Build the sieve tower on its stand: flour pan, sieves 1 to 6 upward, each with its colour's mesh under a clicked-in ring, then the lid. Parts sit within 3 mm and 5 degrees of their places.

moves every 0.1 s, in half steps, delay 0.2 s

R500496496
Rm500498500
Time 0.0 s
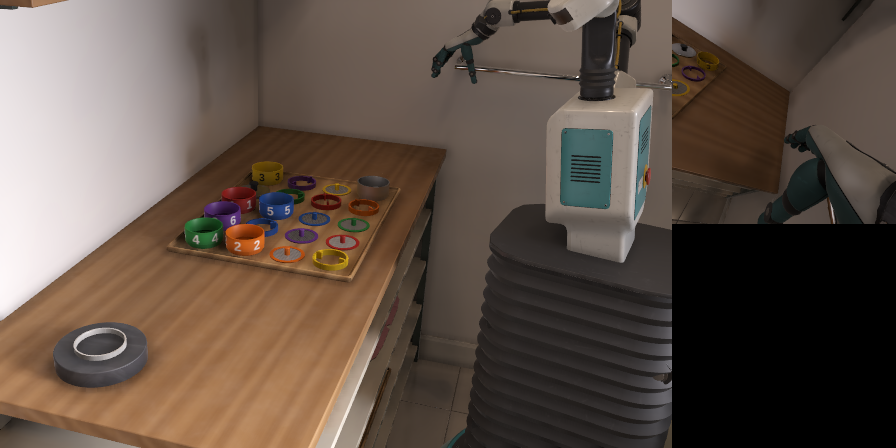C525 R594619760500600500414500550096t515488623i521606624m504606625r487607622l472604602e678562697

Ri498500500m500481499r500489501l500498501
Ri496500500m500456485r500458494l502476507
Ri495500500m502445462r502437467l506446496
Rm502458456r503449447l507439468
Ri498500500m502482469r502476456l505461455
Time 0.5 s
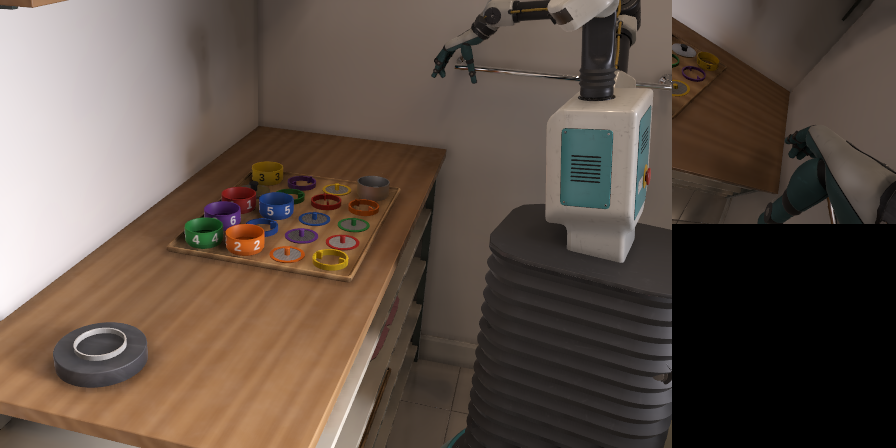C525 R594619760500600500413500550081t515488623i517606624m504562610r488563614l474577609e678562697

Rr501496479l501489465
Rm500499494l500501483
Rm500500495r500500498
Rr500501496l501500497 B499505500
B496517500
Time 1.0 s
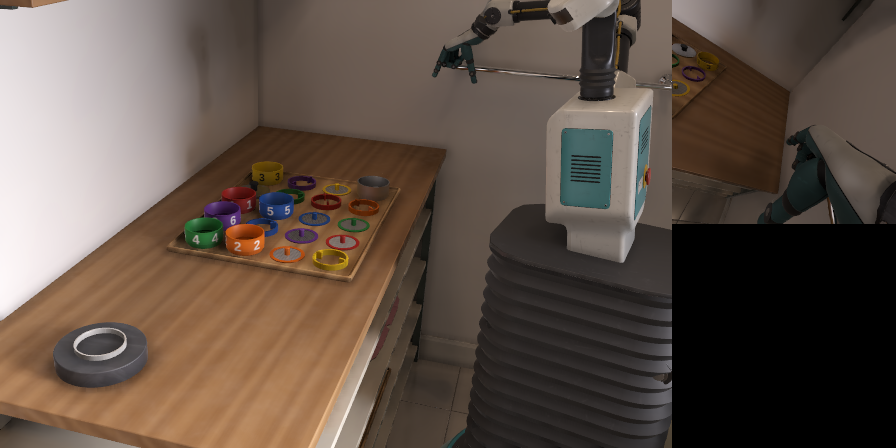C525 R594619760500600500413500550072t515488623i516605624m506543576r490539570l478539561e678562697

Rr500500498 B493528500
Rr500500499 B493531500
B495523500
hold
hold
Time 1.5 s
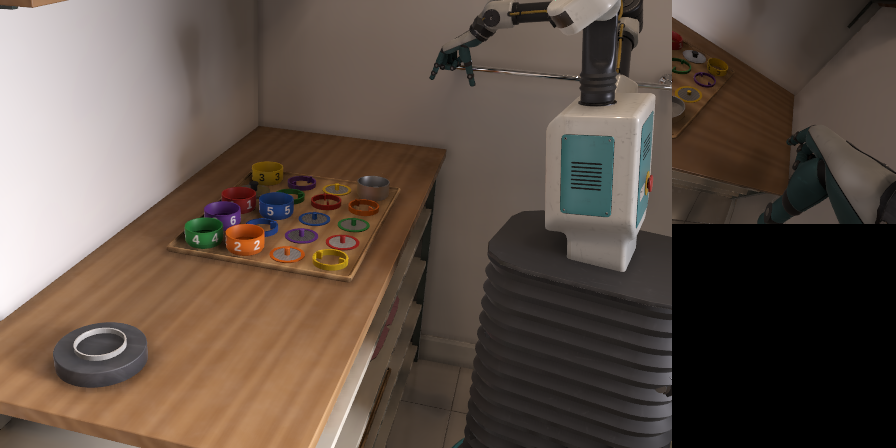C525 R590618747500600500413500550072t515488623i516605624m506544574r490540567l479539560e675562687

hold
hold
hold
hold
hold
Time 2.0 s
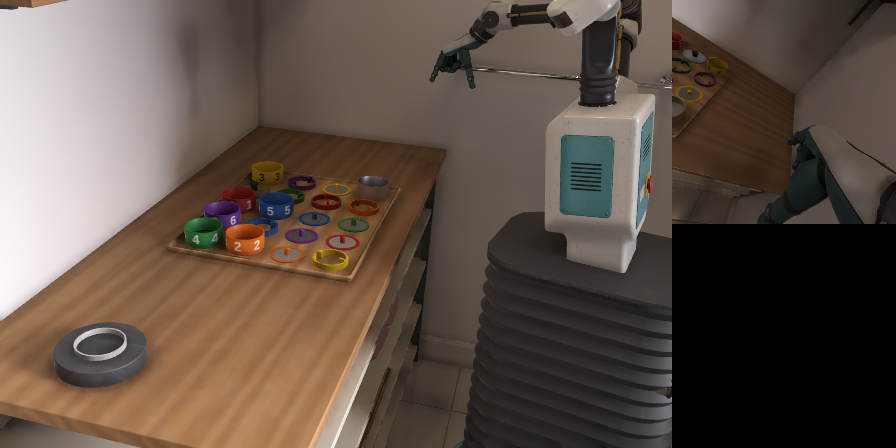C525 R591619748500600499414500550072t515488623i516605624m506544574r490540566l479539560e674562685

hold
hold
hold
hold
hold
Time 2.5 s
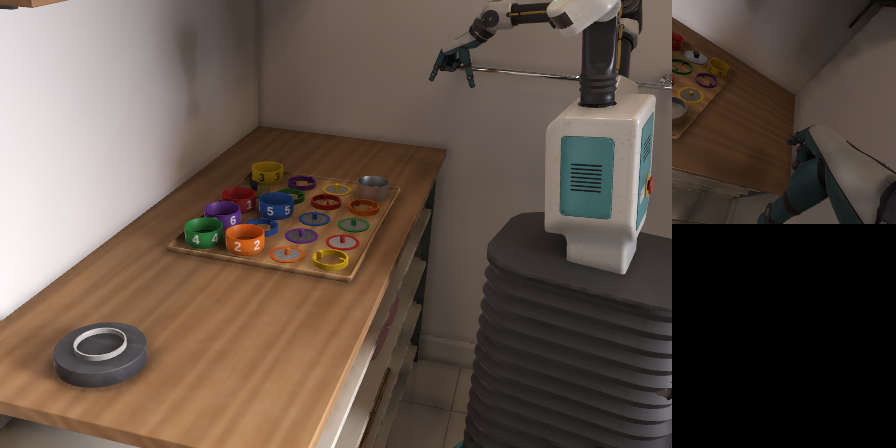C525 R590619748500600499414500550072t515488623i516605624m506544574r490540566l479539560e674562685

hold
hold
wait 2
R503500492502496498500
R504508482505490495500
R506520470507482489500
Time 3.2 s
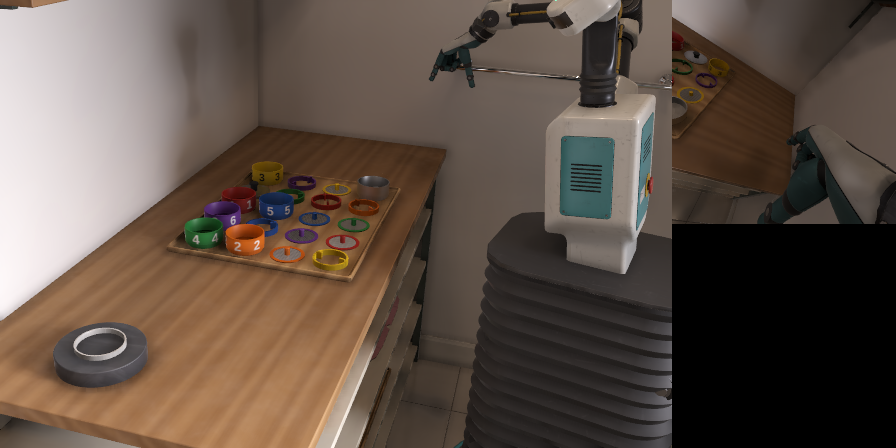C525 R591619747501600500413501549072t515488623i516605624m506544574r490540566l479539560e674562685

R507528461512472485500
R504530452516464484500
R501530444522458483500
R498526437526454483500
R492518433532450486500
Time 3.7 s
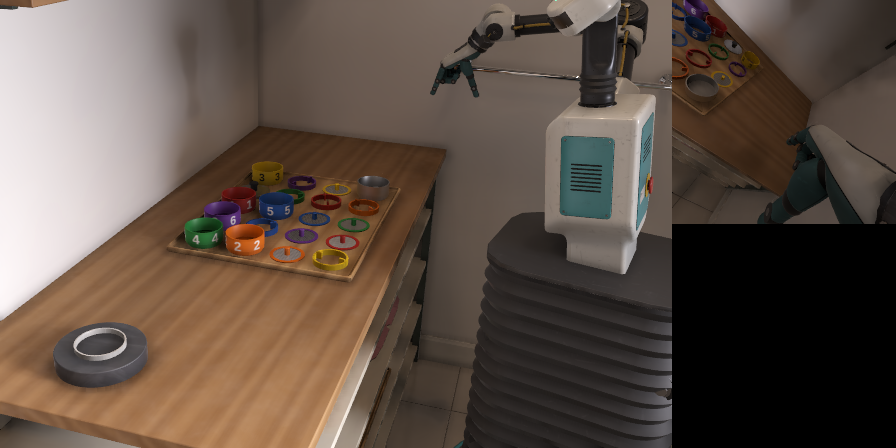C525 R592627738512598515403508524072t515488623i516605624m506544574r490540566l479539560e680569687

R484508432535450490500
R480498431537450492500
R478488435537454496500
R477480439536460500500
R480478447532468502500
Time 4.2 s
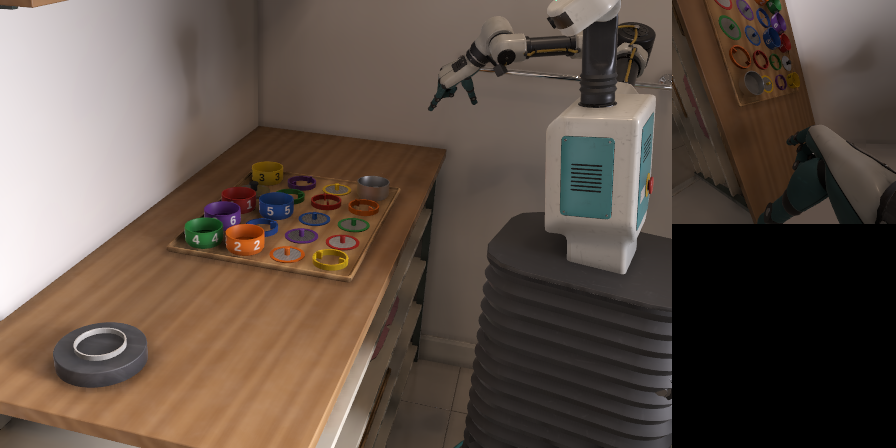C525 R587628721506586551403517483072t515488623i516605624m506544574r490540566l479539560e687583691

R485478456524476503500
R490482469516484504500
R494488483510492503500
hold
hold
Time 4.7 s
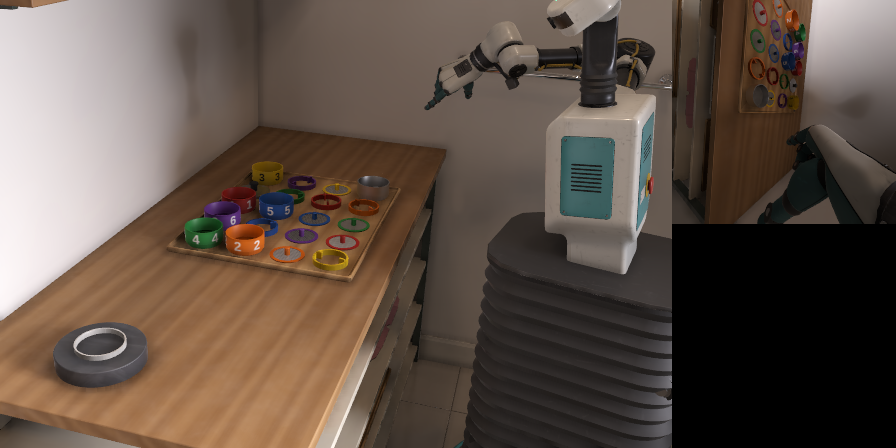C525 R583624712492573568408520467072t515488623i516605624m506544574r490540566l479539560e688592693

hold
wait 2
R498494496
R497492494
hold
hold
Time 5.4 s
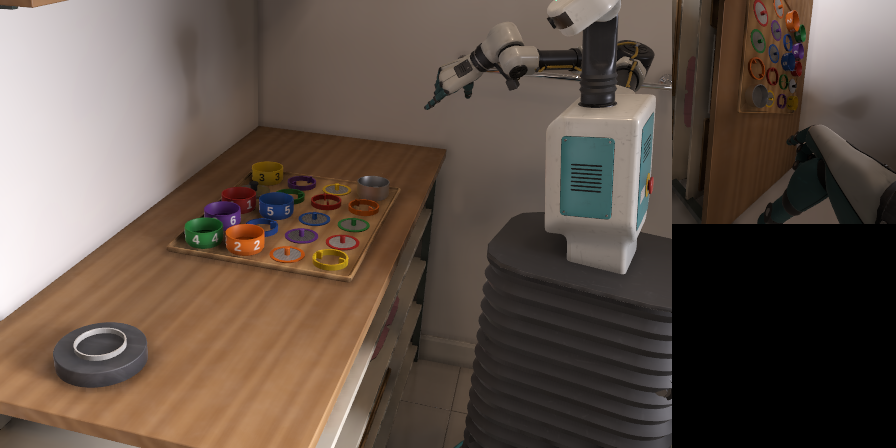C525 R583624712492573568408520467072t515488623i516605624m506544574r490540566l479539560e688590692

hold
hold
hold
hold
R496494502498502502500
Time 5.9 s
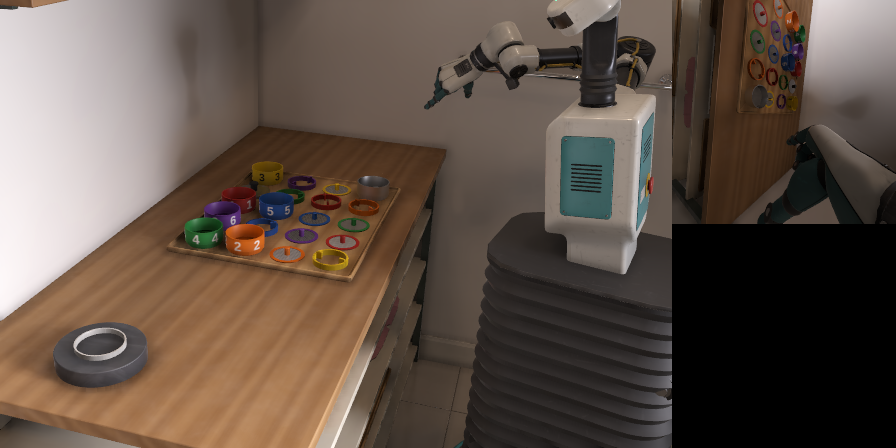C525 R583623712492573567408520467072t515488623i516605624m506544574r490540566l479539560e688589692

R495492505495504505500
R495492511495506507500
R494492515493508509500
R494492519490512513500
R491492523488514515500
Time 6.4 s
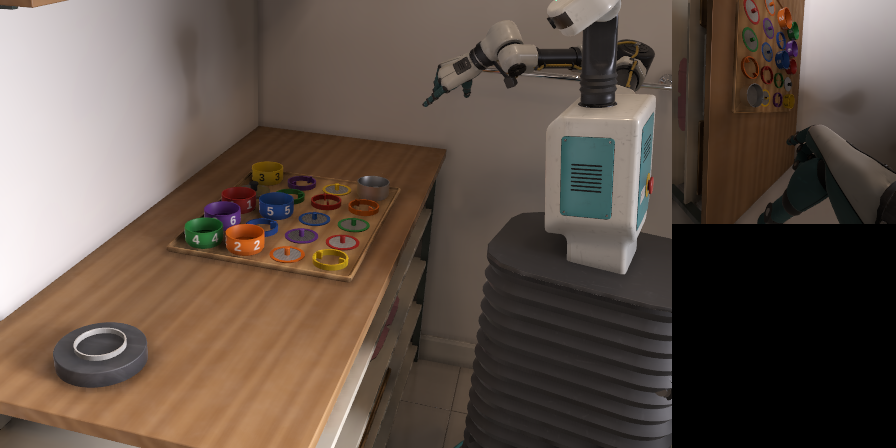C525 R582623715491576565405514471072t515488623i516605624m506544574r490540566l479539560e688592693

R489496527486514516500
R488496531484516518500
R486500533479516520500e481582510
R486504533477518519500e475582507
R482508530475518519500e469582506
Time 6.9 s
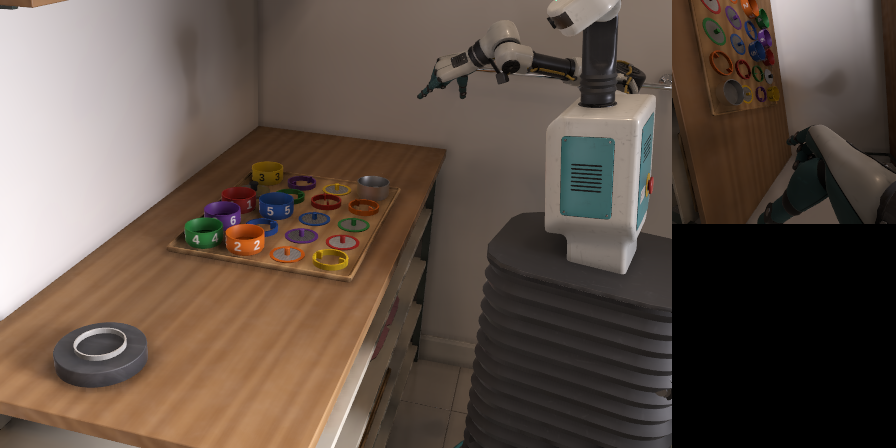C525 R580623723486583554401494484072t515488623i516605624m506544574r490540566l479539560e685609696

R478514530474518519500
R475520527469518520500
R469524524467518520500
R465528520466518518500
R458536511464516516500
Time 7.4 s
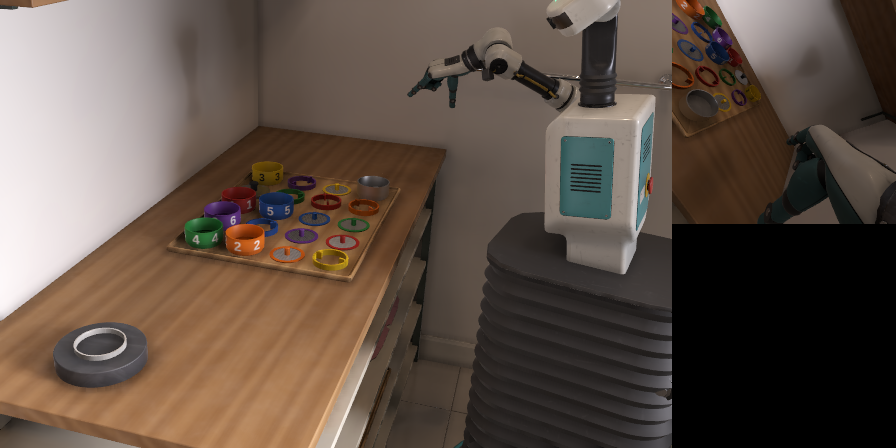C525 R573629731477592533404474505072t515488623i516605624m506544574r490540566l479539560e674630696

R453540504464514514500
R448542496462512512500
R443540487462510512500
R436540478463508510500
R433538470463504508500
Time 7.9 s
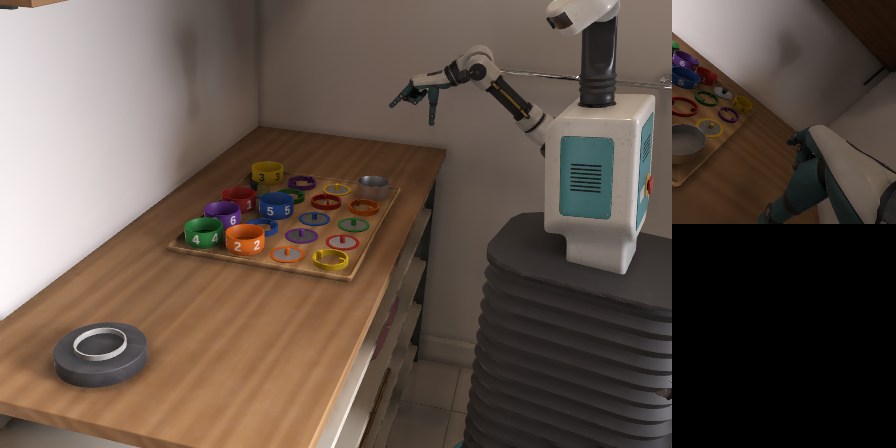C525 R561639731468595505409468526072t515488623i516605624m506544574r490540566l479539560e658646693

R432536461465502506500
R431532455465502504500
R432528449467500504500
R432524445469498502500
R435518442472496501500
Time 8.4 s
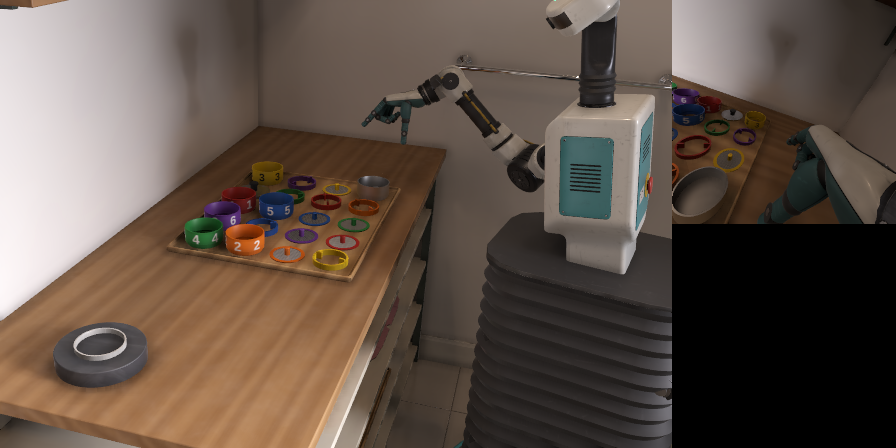C525 R540651720462588471412475539072t515488623i516605624m506544574r490540566l479539560e633659683

R439514440476496499500
R447510443478496499500
R454508446480494498500
R460504451484494498500
R467502458488496499500
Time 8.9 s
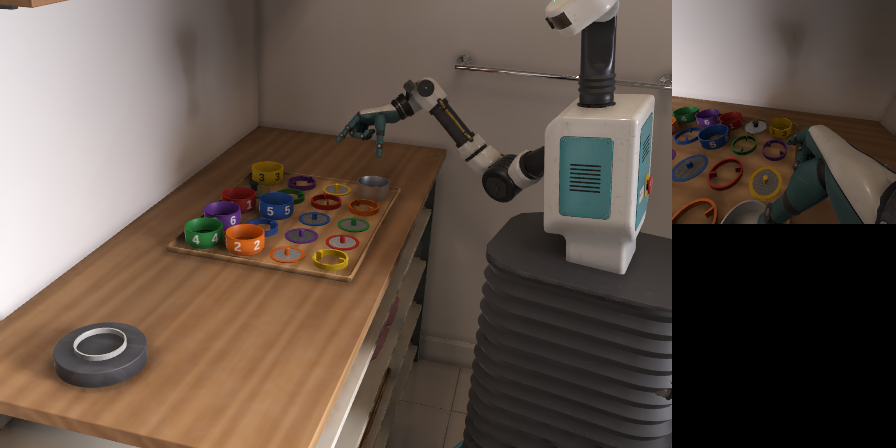C525 R524655704464579450410485540072t515488623i516605624m506544574r490540566l479539560e616662674

R474500465490498499500
R483498474492498499500
R490498485496498500500
R497496492
hold
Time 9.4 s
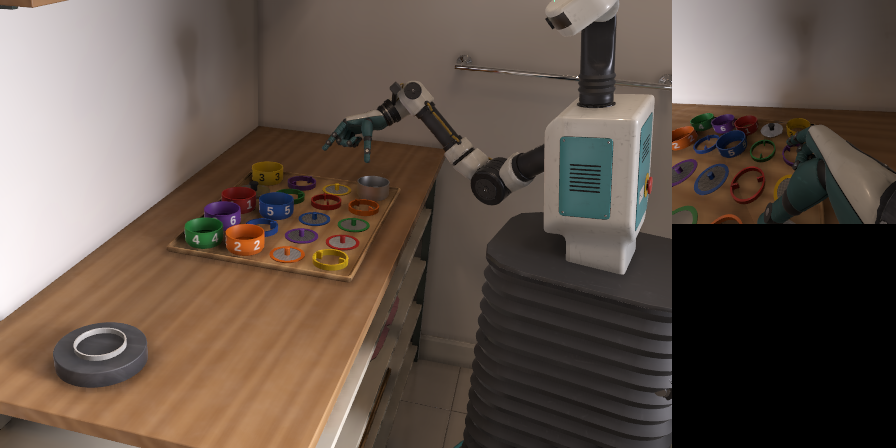C525 R518656696467575442408489539072t515488623i516605624m506544574r490540566l479539560e610662669

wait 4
R502496498
hold
hold
R503498492508498497500t500502501i500498501
R505498489517498494500t500509503i500491503m500500499r500500499l500500499
R509498489523498491500t500502500i500499500m501500500
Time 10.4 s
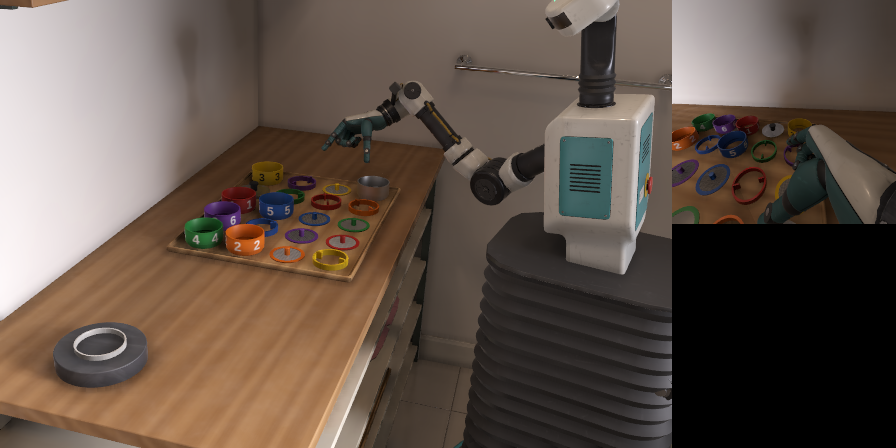C525 R518656696467575442408489539072t515488623i516605624m506544574r490540566l479539560e610662669

R513500490529496489500i500501500
R515500492532496488500t500497499
R517498492532498486500t500498500m499500500
R521494494532500484500m499500500r500500501
R527492493530500484500l500500501
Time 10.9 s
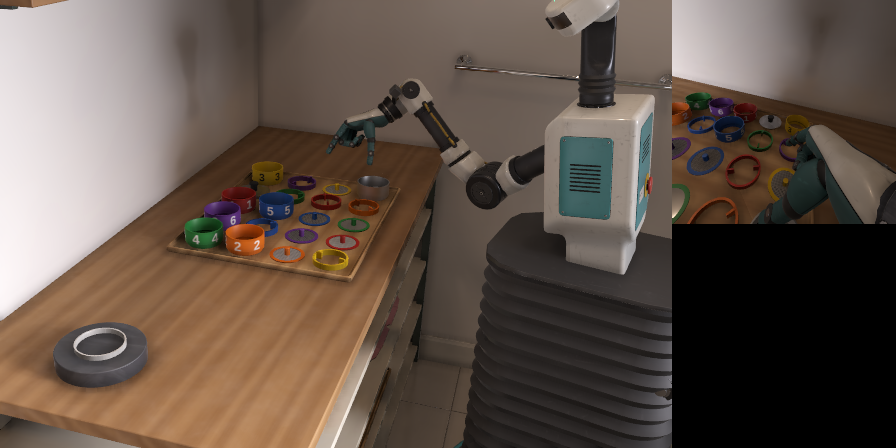C525 R521657695476590463406489534068t515490623i516604624m507544574r490540566l479539559e605663662

R531490492530500484500
R537490492530502482500
R543496491529504479500
R544508489525504481500
R533526492516504486500
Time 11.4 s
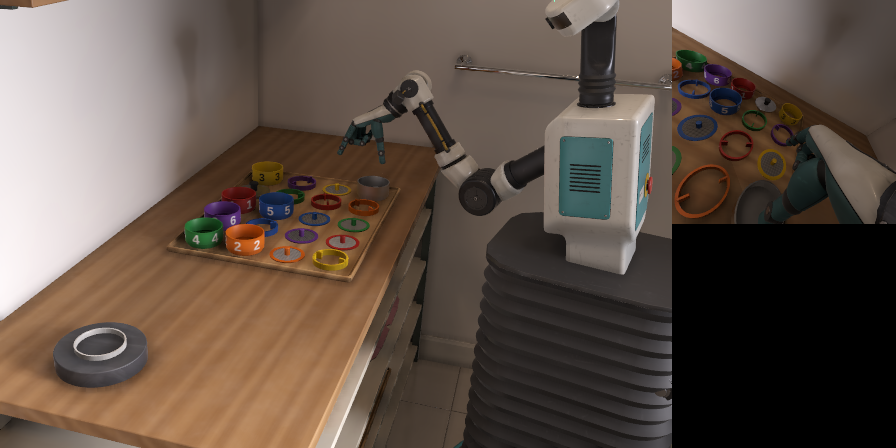C525 R530656695491599490406495533069t515490624i516604624m506544574r490540567l479539560e599664653

R515536496507502493500
R504534497
R502522496
R502512496
R500502496
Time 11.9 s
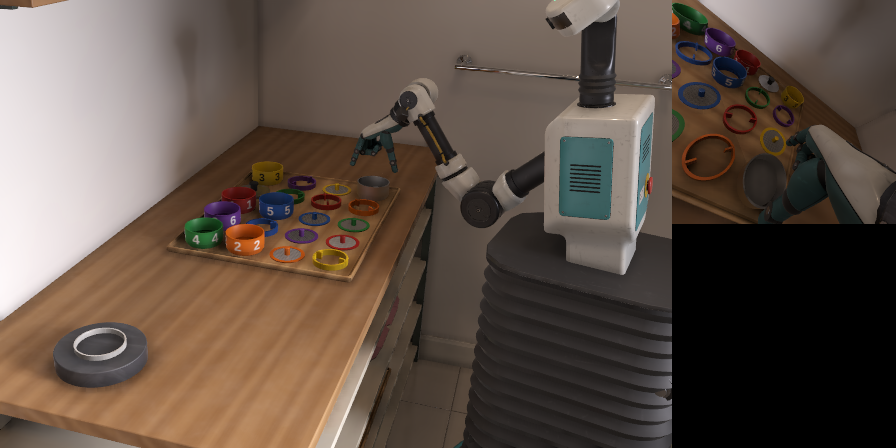C525 R536664694500600500406500535069t515490624i516604624m506544574r490540567l479539560e601669647

R500500498
hold
R500498498
hold
hold
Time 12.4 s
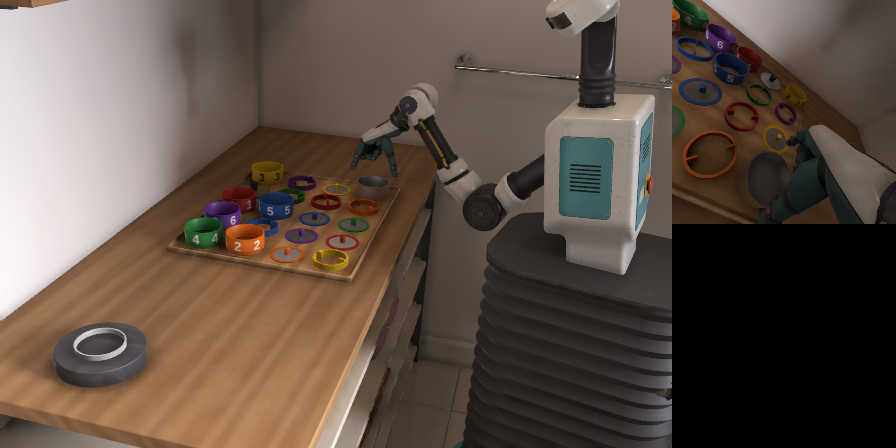C525 R536666694500600499406500534069t515490624i516604624m506544574r490540567l479539560e602670647

R502514496
R503532494502500500500
R502538496
R502534498t500507501i500493501
R500526498
R500516496i500493500
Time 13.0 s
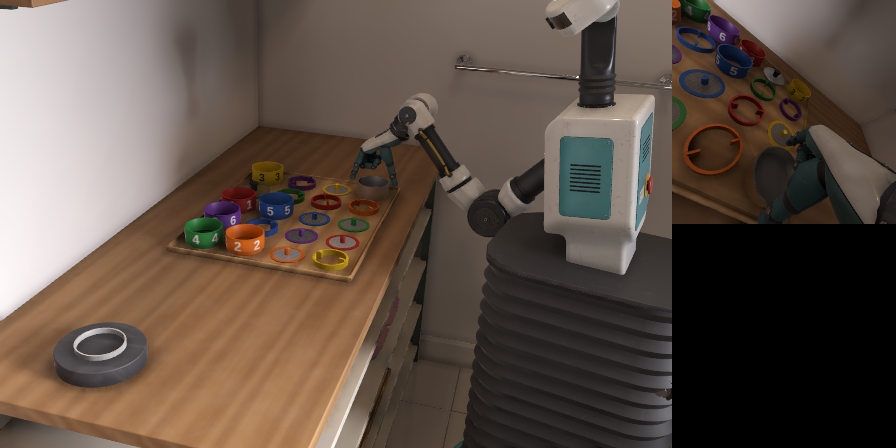C525 R537673694500600500406500534068t515490624i516603625m506544574r490540567l479539560e605673645

R500504498t500504500i500495500
Ri500495500
Rt500501500i500494500
Rt500507501i500491501m500500499r500500499l500500499
Rt500517502i500483501m500500497r500500497l501500497
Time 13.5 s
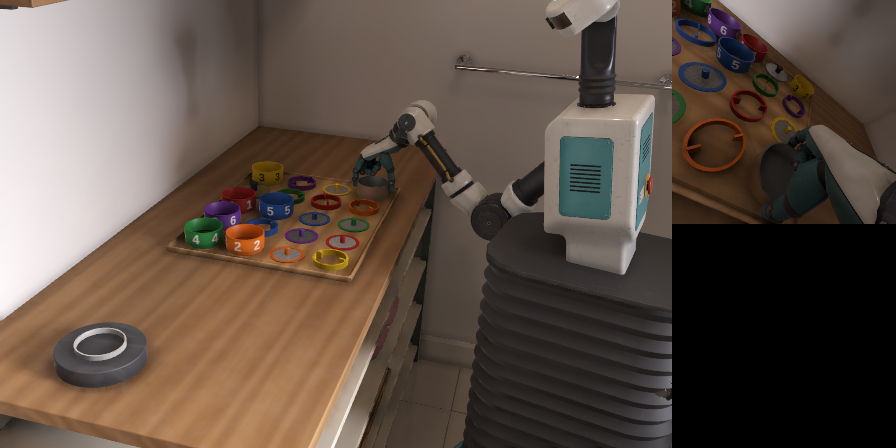C525 R537676694500600500406500534056t515497624i516593625m506544574r490540567l479539560e607674644

Rt501526501i501477500
Rm500500497r500500497
Ri501476499m500500497r500500497l501500497
R500488496m500500497r500500497
R500476496t500524500m500500497r500500497
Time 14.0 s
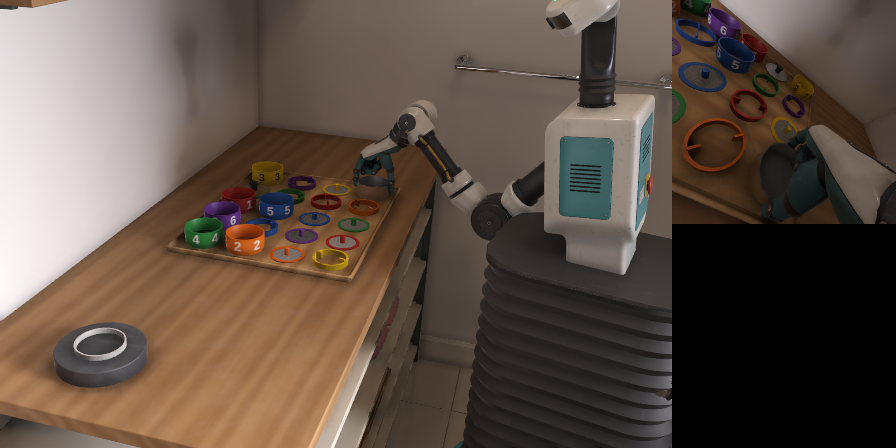C525 R537676694500600500406500534053t515499625i515592625m506544570r490540563l479539557e607674644

R500456498m501500497r500500497l500500498
R500442498
R500440498m500500497r500501497l500500498
R496444498
R470450500
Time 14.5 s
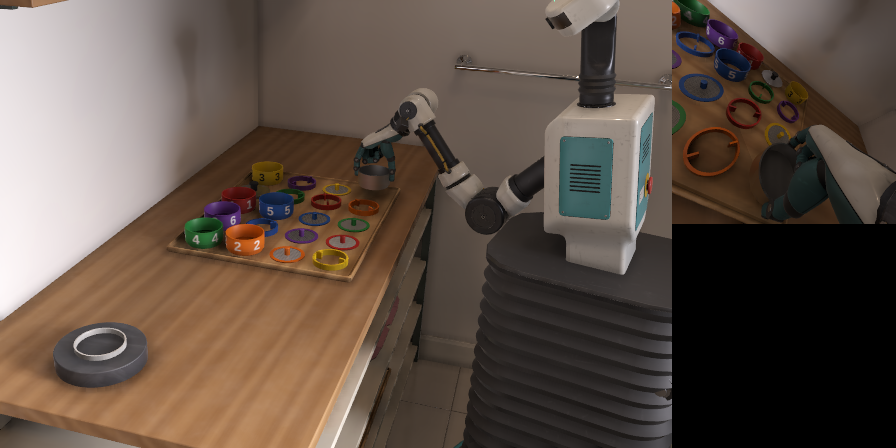C525 R537666694500600500406500535053t515499625i515592625m507544566r491540559l479539553e602670646

R441460503m500501498r499501499l500501499
R419478504
R409496505
R406508507r500502499l500501499
R410514507
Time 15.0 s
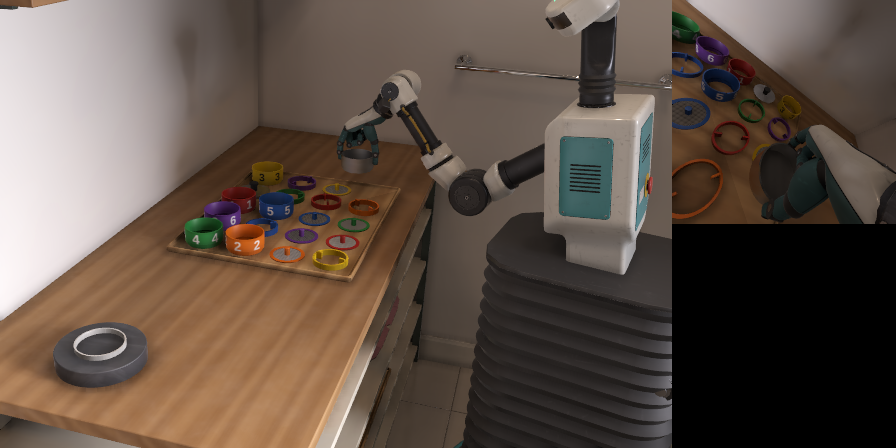C525 R520659695500600500406500534054t515499625i515592625m506545563r490541557l479540552e590658647

R427516503
R447514502
R470510500
R486506500
hold
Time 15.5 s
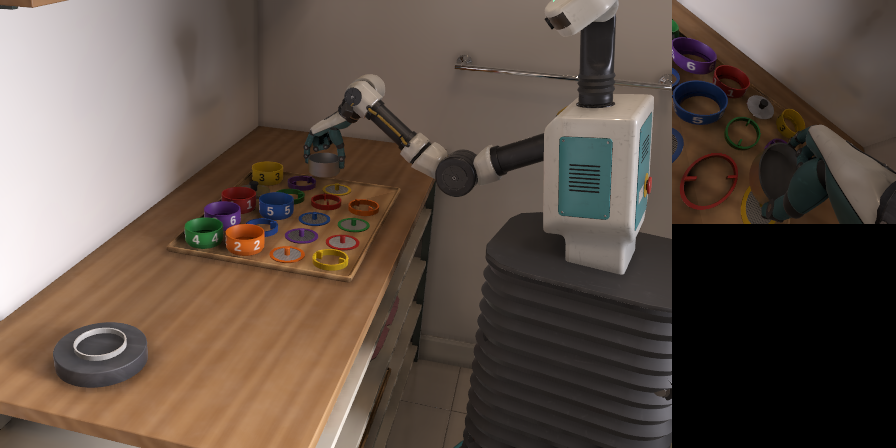C525 R503663697501600500406501534054t515499625i515592625m506545563r490543556l478541551e583648647

R500496498
hold
hold
B501502503
B503509511
B507519523
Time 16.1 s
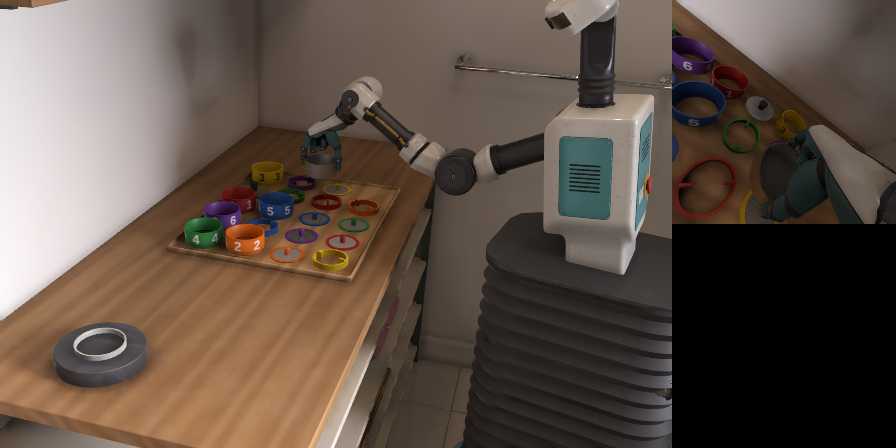C525 R502664697500600500406500534054t515499625i515592625m506545563r490543556l478541551e582648647

B511529535
B514537546
B516544554
B517551562
B518556569
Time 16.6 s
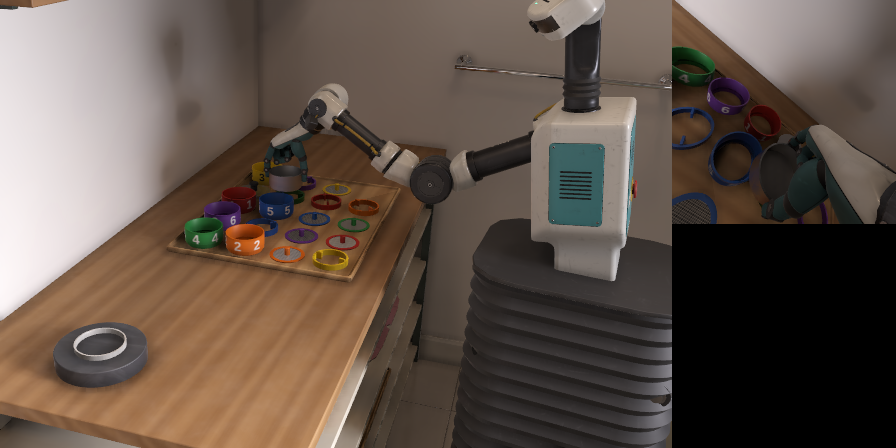C525 R476664669500600500403500522054t515499625i515592625m506545563r490543556l478541551e566648632

B519560574
B520562576
B520562575
B520560573
B519557571
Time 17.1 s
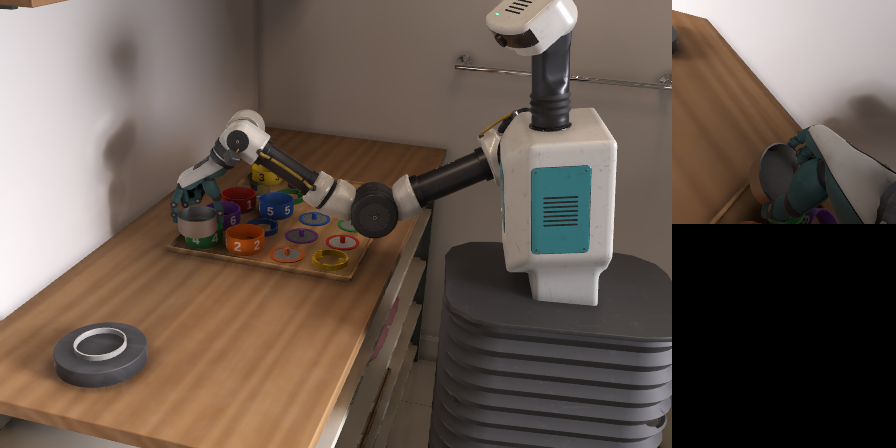C525 R430664590500600500400500493054t515499625i515592625m506545563r490543556l478541551e524648578

B517552565
B516546558
B514539549
B511531538
B508521526
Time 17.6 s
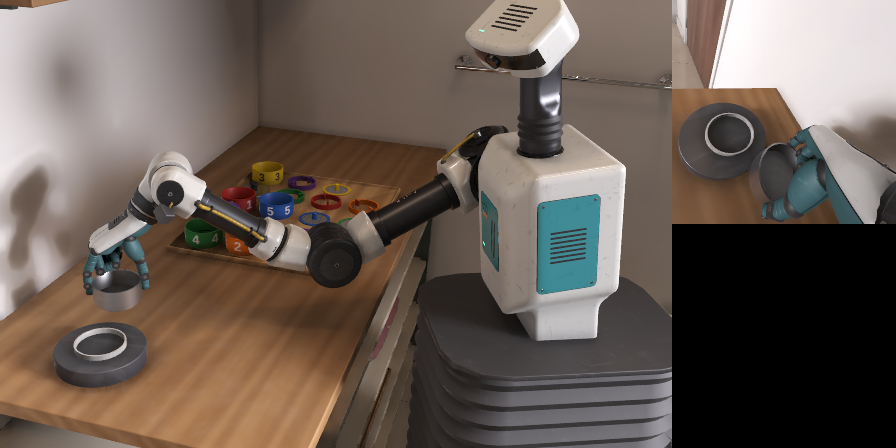C525 R412664525500600500404500471054t515499625i515592625m506545563r490543556l478541551e508648538

B504512515
hold
hold
hold
hold
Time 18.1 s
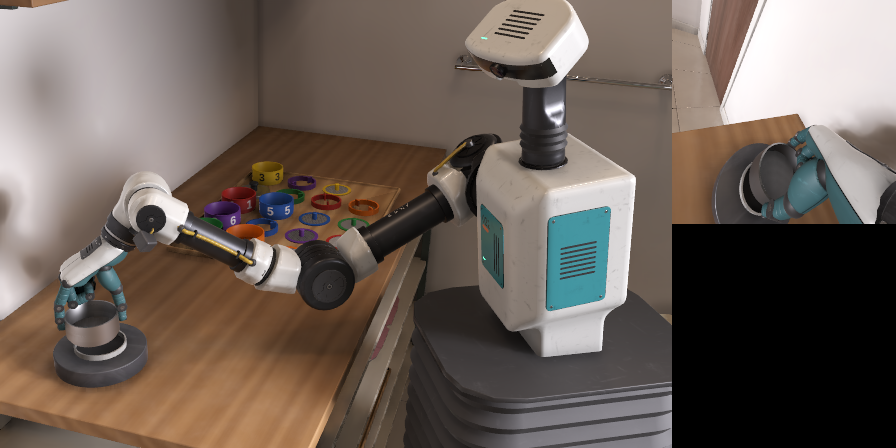C525 R410664505500600500407500464054t515499625i515592625m506545563r490543556l478541551e504648520

hold
R503496494
hold
hold
hold
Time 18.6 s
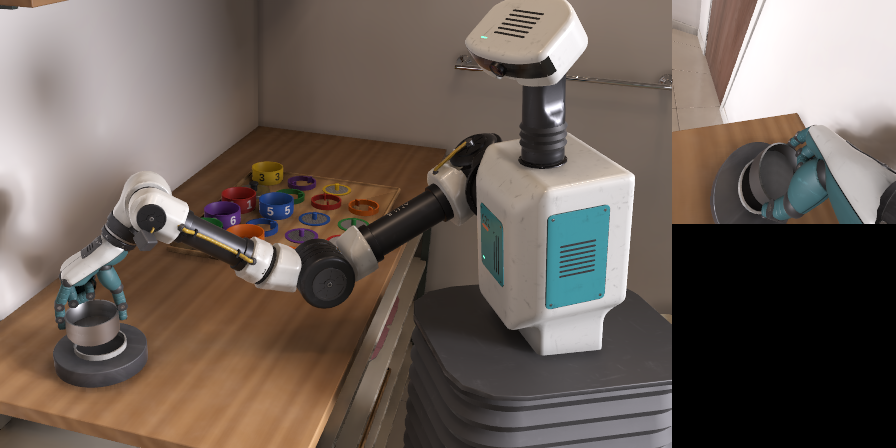C525 R410664505500600500407500464054t515499625i515592625m506545563r490543556l478541551e504648520

hold
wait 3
R512502499509500505500
R518510498517500510500
R517510496513500508500
R506504497507500505500
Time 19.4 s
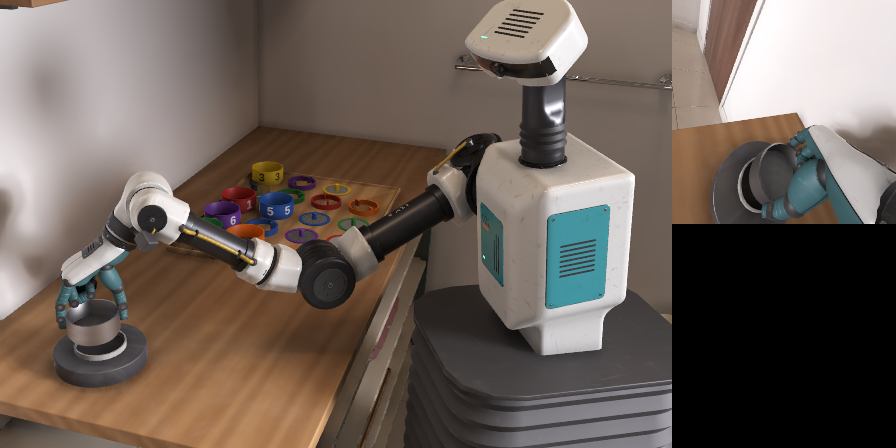C525 R411665505497600504407499464054t515499625i515592625m506545563r490543556l478541551e506651518

R502506498
R502510498
R505506495
R505502493
R503500494496500498500
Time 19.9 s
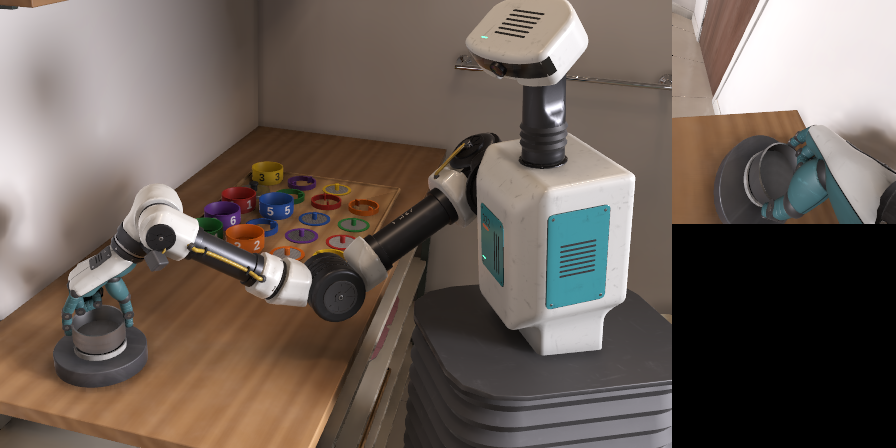C525 R412668505494599509407498464054t515499625i515592625m506545563r490543556l478541551e508653516

R502502500490500497500
R502502504486500496500
R499504506489500495500
R500502504492500497500
hold
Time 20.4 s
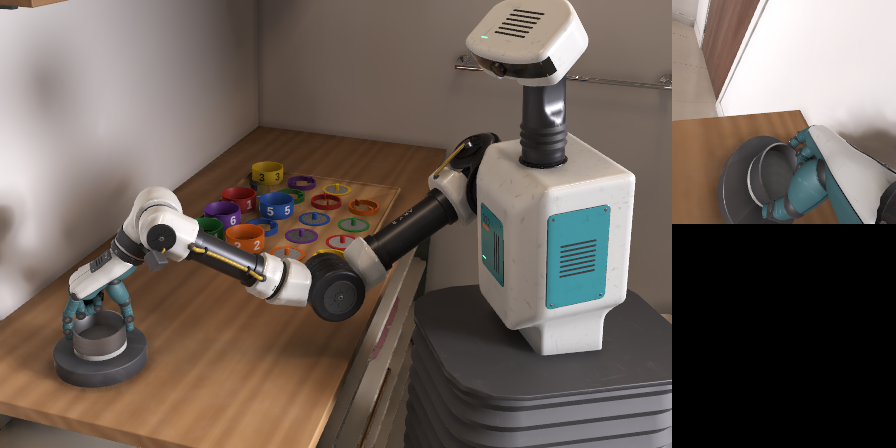C525 R412670505497600502407498465054t514499625i515592625m506545563r490543556l478541551e507653519

R502500500
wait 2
Rt501512501i501488501
R502498500t499500500i500500501
R502496498t500498500i500502500
R502492498t500496500i500503500
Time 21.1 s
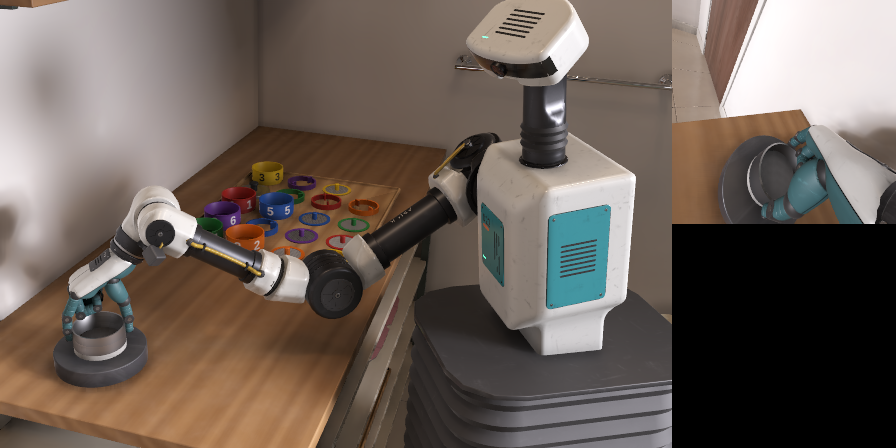C525 R412670505498600500406498465054t515499625i515591625m506545563r490543556l478541551e507653520

R504482498t500491499i500511498m500499503r500499502l500499501
R504470498t500492498i500513497m500500506r500497503l500498505
R502458498i500509498m500500506r500498506l500499504
R503450504500502500500t501500500i500501500m500500506r500499504
R510452533500510500500m500499505l501500502
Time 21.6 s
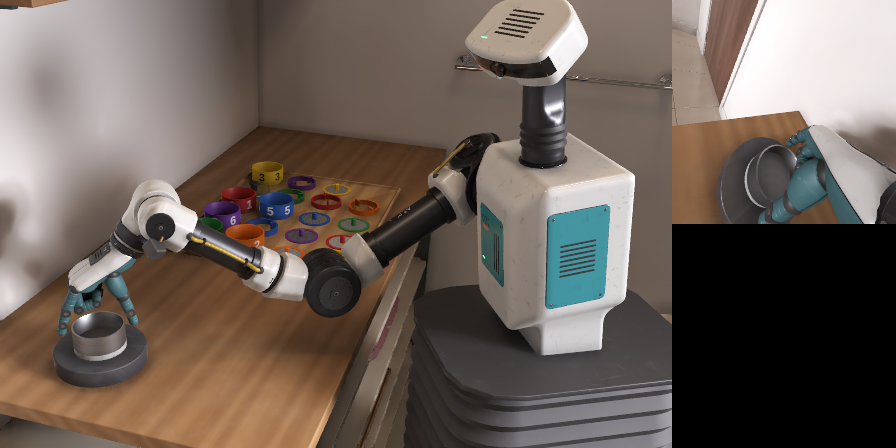C525 R412665505498600500406498465071t514489623i515606623m506544568r490540560l478539555e506651520

R518462567500520500500i500497501m500499504r500500502
R523478589500524500500r500500502
R526490602500526498500r500500502l500500502
R526498602500526498500m500500501r500500502
R526500602500526500500r500500502l500500502
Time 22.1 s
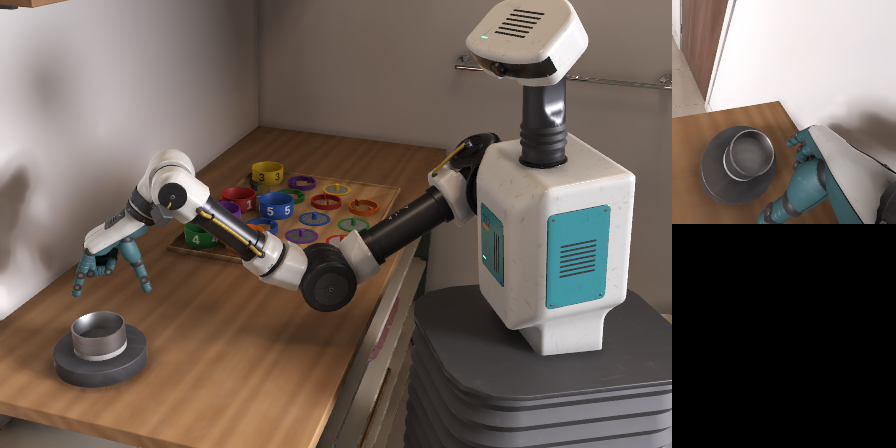C525 R416657524498600500402498481068t515490624i515603624m506543573r490540563l479539557e506655529

R526500602500524500500r500500502
R526498604502524498500
R526498602502526498500l500500501
R526498604500526500500
R526498602500526500500
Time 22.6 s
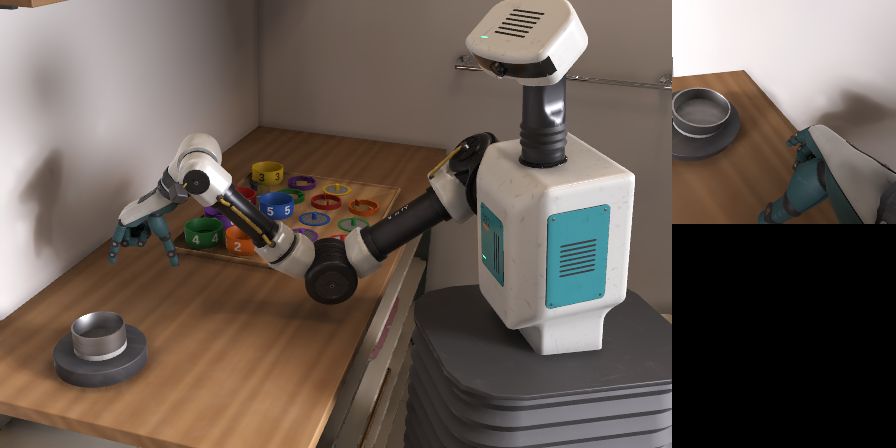C525 R423658552499600500400499505068t515490624i515603624m506543574r490540566l478539559e509661548

R526498602500526500500
R526500602500524500500
R526498602500524500500
R528498604500526498500
R526498604500526500500
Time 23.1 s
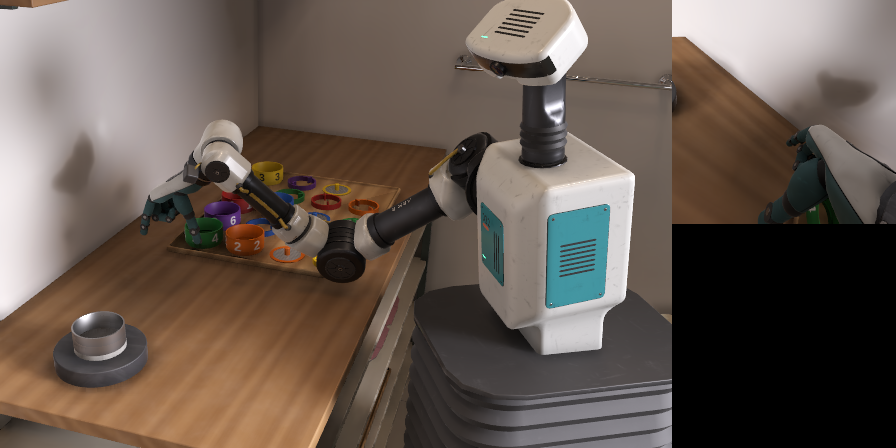C525 R430659580499600500404499529068t515490624i515603624m506543574r490540566l478539560e516661573

R526498602500526500500
R526498602500526500500
R526498602502526500500
R528500604502526500500
R526500602500524500500
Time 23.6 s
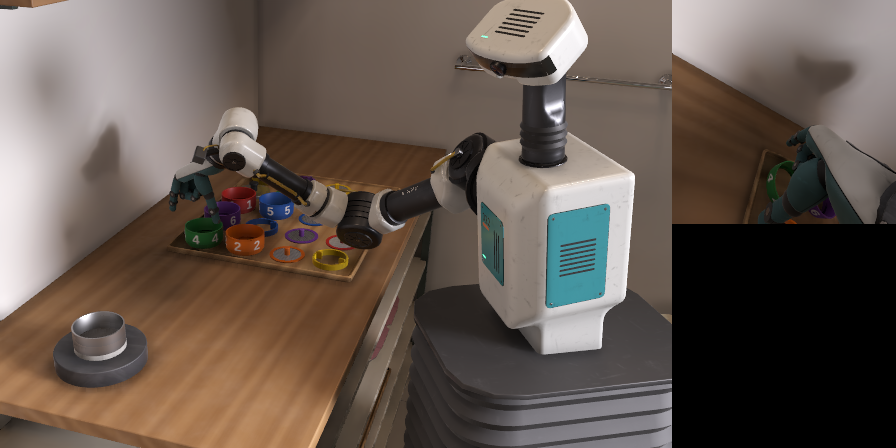C525 R437660609499600500414499551068t515490624i515603624m506543574r490540566l478539560e527654596

R526498602500524500500
R526498602500526500500
R528500604500526500500
R528502604500526500500
R526502602502526500500
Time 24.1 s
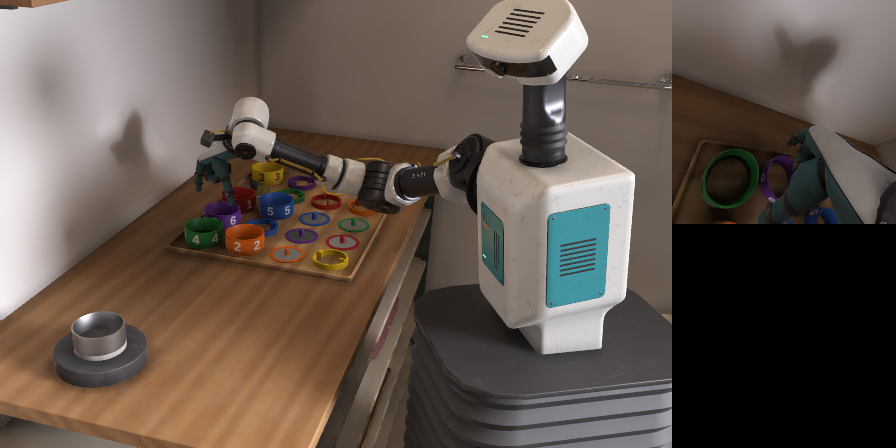C525 R444661637500600500429500570068t515490624i515603624m506543574r490540566l478539560e537642611

R526504602502526500500
R526506598500524500500
R523508577500520500500
R516512550502514500500
R508514521
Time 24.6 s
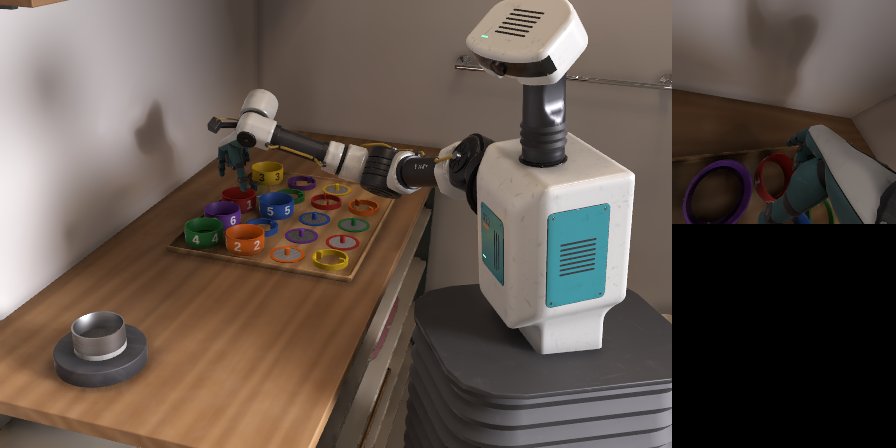C525 R450663664500600499446501584068t515490624i515603624m506543574r490540566l478539560e536637613

R505514505502502500500
R504508498
R504504497
hold
R502498498
